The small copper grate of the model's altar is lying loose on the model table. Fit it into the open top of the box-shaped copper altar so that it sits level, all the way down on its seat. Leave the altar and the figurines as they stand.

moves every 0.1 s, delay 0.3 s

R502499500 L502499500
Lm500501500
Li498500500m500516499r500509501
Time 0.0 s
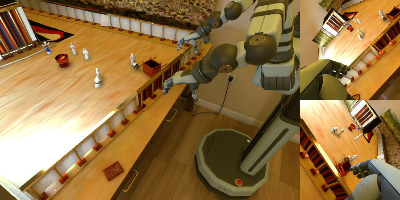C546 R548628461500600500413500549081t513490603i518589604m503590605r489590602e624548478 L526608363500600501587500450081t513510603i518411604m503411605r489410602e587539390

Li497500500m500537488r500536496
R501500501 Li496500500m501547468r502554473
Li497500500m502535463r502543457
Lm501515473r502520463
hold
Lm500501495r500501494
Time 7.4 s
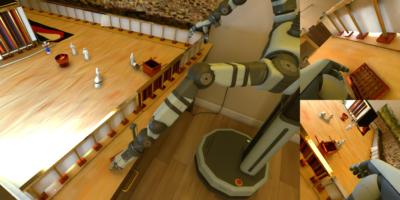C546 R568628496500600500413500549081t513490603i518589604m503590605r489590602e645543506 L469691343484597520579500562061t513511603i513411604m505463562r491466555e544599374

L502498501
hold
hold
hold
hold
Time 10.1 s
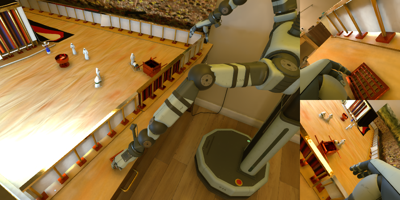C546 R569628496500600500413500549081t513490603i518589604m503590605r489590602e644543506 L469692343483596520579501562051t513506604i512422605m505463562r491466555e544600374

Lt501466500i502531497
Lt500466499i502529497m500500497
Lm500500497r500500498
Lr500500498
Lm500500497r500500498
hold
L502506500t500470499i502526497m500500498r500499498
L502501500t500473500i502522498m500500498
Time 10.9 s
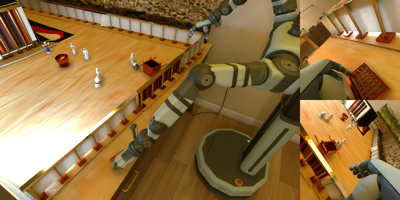C546 R569628496500600500413500549081t513490603i518589604m503590605r489590602e644543506 L469691343483596520579501562048t514504604i513425605m505463556r491466551e544600374

L502496499t500476501i501520499m500500498r500499498
L501490499t500479501i501519499m500499498r500499498
L502484500t501480501i501518500
L502479501t501481501i501517500r500499499
L502479501t501482501i501516500
L502488501i500516500
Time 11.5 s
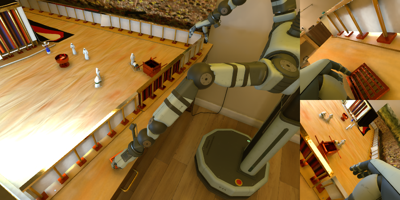C546 R568628496500600500413500549081t513490603i518589604m503590605r489590602e645543506 L469690343484597520579500562048t513504604i513424605m505463553r491465548e544598374

L501496500t500484501
Lt501484501i501515500
Li501515500
L502497500
L502486501
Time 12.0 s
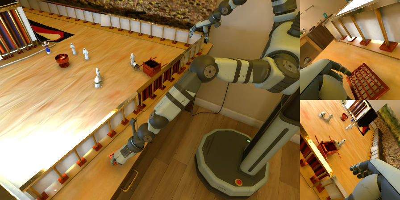C546 R569628496500600500413500549081t513490603i518589604m503590605r489590602e645543506 L469683343484597520579500562048t513503604i512423605m505462553r491464547e545592374

L502475503
L502464505499502500500
L502455507498505500500
L503451511497508500500
L504453515497509500500
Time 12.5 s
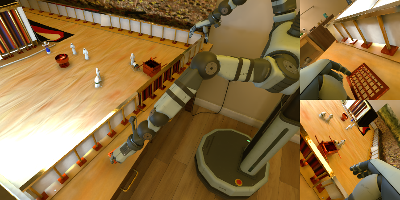C546 R568628496500600500413500549081t513490603i518589604m503590605r489590602e645543506 L469678343483597520579501562048t513503604i512423605m505462553r491464547e546587375

L506460526496510500500t500485501
L508468536496511499500
L508479544496511499500e510484530
L509489548496512500500e509490533
L510495549496512500500e509493531
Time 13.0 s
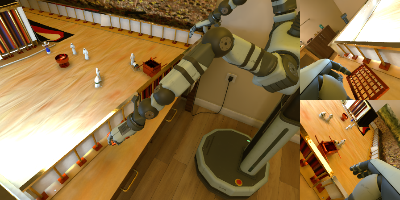C546 R569628496500600500413500549081t513490603i518589604m503590605r489590602e645543506 L471654351486598517587504549048t513503604i512423605m505462553r491464547e553570381

L511496550497512500500e510495530
L511496550497513500500
L510496550496513500500
L510497551495513500500
L511497551495513499500
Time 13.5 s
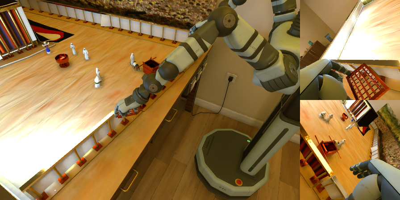C546 R568628496500600500413500549081t513490603i518589604m503590605r489590602e645543506 L476648377490599512596506528048t513503604i512423605m505462553r491464547e559563399

L511497550496513499500
L511497550496513500500
L510497549496514500500
L510497549496514500500
L510497550496513500500
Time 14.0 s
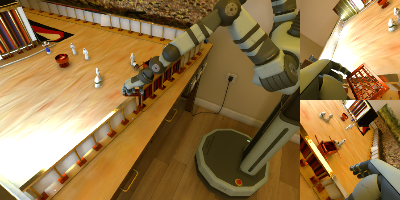C546 R569628496500600500413500549081t513490603i518589604m503590605r489590602e645543505 L481646405493600506600507502048t513503604i512423605m505462553r491464547e566561414

L511497550496513500500e508500509
L511498549496513500500e504496500
L510496548496513500500e502499501
L510497549496513500500e500503504
L510498550496513500500e499506505
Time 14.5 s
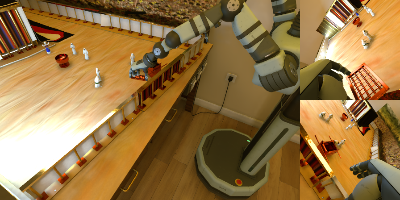C546 R569628496500600500413500549081t513490603i518589604m503590605r489590602e645543505 L487645433493600499597506476048t513503604i512423605m505462553r491464547e573562423

L510497550496513500500e498509508
L511497549496512500500e498512510
L511497550496511500500e497515511
L511498549496511500500e496519514
L511501549497511501500e495523514
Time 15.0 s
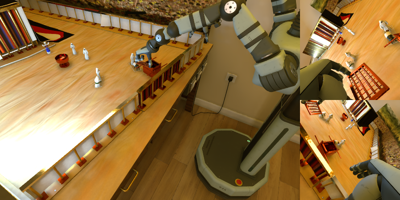C546 R569628496500600500413500549081t513490603i518589604m503590605r489590602e645543506 L492644460492599492588503452048t513503604i512423605m505462553r491464547e574563426

L511507547497511501500e493529516
L509518541497510500500
L508528534498508500500
L506532523499506500500
L504531513499504501500
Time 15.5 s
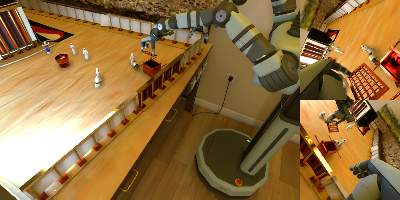C546 R569628496500600500413500549081t513490603i518589604m503590605r489590602e645543505 L497645488490599487576499435048t513503604i512423605m505462553r491464547e573573433

L503527506
L503521503
L501511500
hold
hold
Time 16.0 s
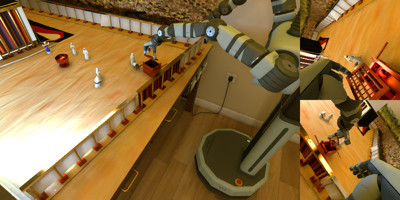C546 R569628496500600500413500549081t513490603i518589604m503590605r489590602e645543505 L499661500488598484569497428048t513503604i512423605m505462553r491464547e570591439

hold
hold
hold
L501499497
hold
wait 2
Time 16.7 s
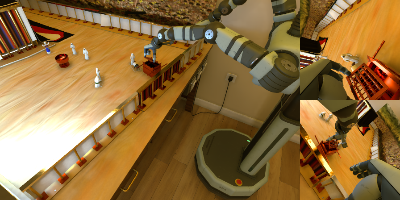C546 R569628496500600500413500549081t513490603i518589604m503590605r489590602e645543506 L499664500488598485569497428048t513503604i512423605m505462553r491464547e570593440

hold
L503500499
L504501500
L504502501
L504502501
L504502500
L504502500
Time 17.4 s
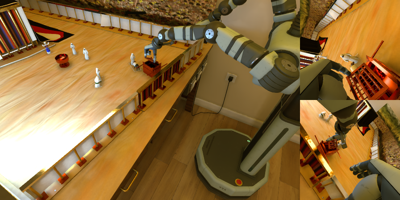C546 R569628496500600500413500549081t513490603i518589604m503590605r489590602e645543506 L500665500488598485569497428048t513503604i512423605m505462553r491464547e570593440

L503503499
L502504499
L501505499
L501505499
L501504498
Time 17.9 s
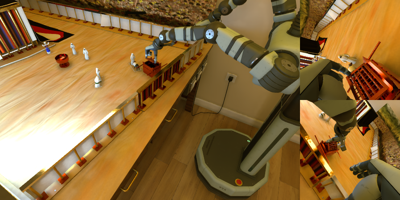C546 R569628496500600500413500549081t513490603i518589604m503590605r489590602e645543506 L501667501488598485569497428048t513503604i512423605m505462553r491464547e571593440

L501504498
L502505499
L502505499
L501504499
L501504499
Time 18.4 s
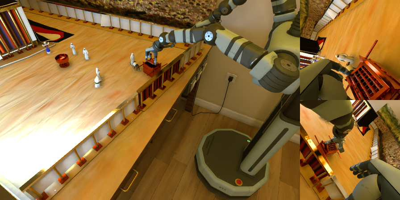C546 R569628496500600500413500549081t513490603i518589604m503590605r489590602e645543506 L501670501488598485569497428048t513503604i512423605m505462553r491464547e570596441

L501504499
L502503499
hold
L501500498
L501500498
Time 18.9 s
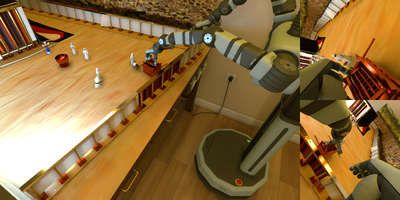C546 R569628496500600500413500549081t513490603i518589604m503590605r489590602e645543506 L501673501488598485569497428048t513503604i512423605m505462553r491464547e570598441

hold
Lt500493501i501508501
Lt500501500i500501500
Li500499500
hold
Lt500500501i500499500
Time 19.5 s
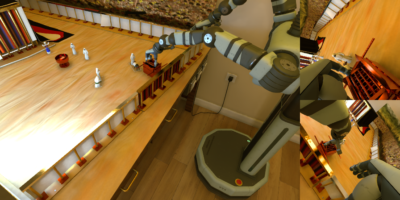C546 R569628496500600500413500549081t513490603i518589604m503590605r489590602e645543506 L501673501488598485569497428048t513503604i512423605m505462553r491464547e570598441

Lt500501500i500499500
Lt500504499i500494500
Lt500503499i501492499m500501504r500501504
Lt500501500m500500505
Lt500499501m500500505r500501504
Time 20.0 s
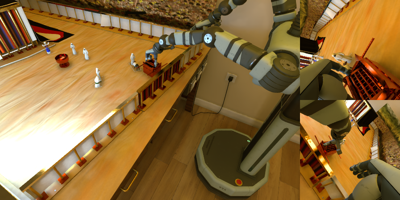C546 R569628496500600500413500549081t513490603i518589604m503590605r489590602e645543506 L501673501488598485569497428052t513506604i512421605m505462553r491464547e570598441

L501493499i500500501m500500505r500501504
L501483499m500501504r500501504
L503473498m500501504
L504464496
L509463492r500500501e505466493
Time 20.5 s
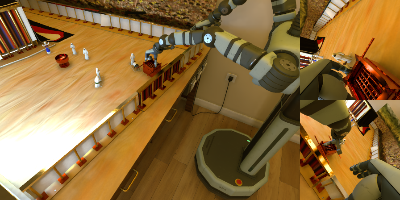C546 R569628496500600500413500549081t513490603i518589604m503590605r489590602e645543506 L501672501488598485569497428058t513508604i513413604m505463559r491465552e570598441

L517469487e506460489
L521476484e507462487
L521482485e506470488
L516489489500500500500e504481491
hold
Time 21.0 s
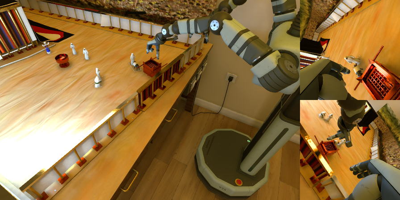C546 R569628496500600500413500549081t513490603i518589604m503590605r489590602e645543506 L505655499488598485569497428055t513507604i513416606m505464562r491466555e573580438

L502499498
hold
hold
hold
hold
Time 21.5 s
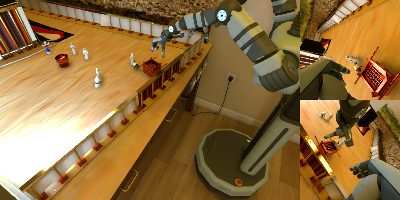C546 R569628496500600500413500549081t513490603i518589604m503590605r489590602e645543506 L512650494487598485569498427055t513507604i513416606m505464562r491466555e576570434

hold
hold
hold
hold
hold
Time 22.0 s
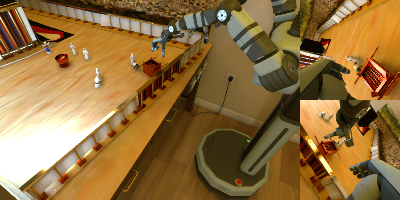C546 R569628496500600500413500549081t513490603i518589604m503590605r489590602e645543506 L512650494488598485569497427055t513507604i513416606m505464562r491466555e576570434

hold
hold
hold
hold
hold
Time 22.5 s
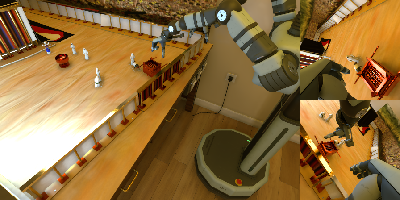C546 R569628496500600500413500549081t513490603i518589604m503590605r489590602e645543506 L512650494488598485569497427055t513507604i513416606m505464562r491466555e576570434

done
